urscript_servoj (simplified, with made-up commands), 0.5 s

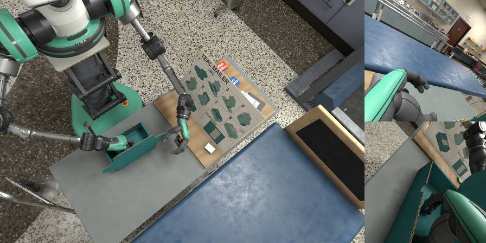R joints 60 50 -74 97 81 -42 -45, 511 -113 19, 23 -2 -97, 21 98 3, 49, tips 15 14 125, 24 79 125, 6 79 126, -10 40 66, -21 39 59. L joints 43 17 -23 67 84 -42 18, 663 44 138, 3 -94 -34, -100 -3 1, 49, tips 15 -15 124, 23 -78 125, 6 -79 125, -10 -40 66, -21 -39 60. Torso joints 240. Base. Camera 842 -184 1141, -21 32 -92, 64 76 12
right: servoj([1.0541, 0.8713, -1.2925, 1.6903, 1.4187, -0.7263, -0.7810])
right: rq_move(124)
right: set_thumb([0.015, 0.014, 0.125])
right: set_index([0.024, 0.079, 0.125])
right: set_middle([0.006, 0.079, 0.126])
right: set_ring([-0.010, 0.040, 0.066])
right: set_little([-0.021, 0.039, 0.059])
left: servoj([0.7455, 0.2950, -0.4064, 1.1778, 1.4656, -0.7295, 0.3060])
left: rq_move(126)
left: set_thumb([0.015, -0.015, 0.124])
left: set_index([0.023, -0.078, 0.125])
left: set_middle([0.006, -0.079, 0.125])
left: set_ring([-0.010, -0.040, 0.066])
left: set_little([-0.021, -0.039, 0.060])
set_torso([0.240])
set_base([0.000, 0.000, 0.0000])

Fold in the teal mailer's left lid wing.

right: servoj([1.0339, 0.8557, -1.2988, 1.6542, 1.4386, -0.7056, -0.8198])
right: rq_move(163)
right: set_thumb([0.019, 0.023, 0.124])
right: set_index([0.024, 0.082, 0.126])
right: set_middle([0.007, 0.078, 0.125])
left: servoj([0.5726, 0.3883, -0.4074, 1.4568, 1.3835, -0.6930, 0.4606])
left: rq_move(125)
left: set_thumb([0.015, -0.016, 0.124])
left: set_index([0.023, -0.079, 0.125])
left: set_little([-0.021, -0.039, 0.059])
set_base([0.000, 0.000, 0.0001])
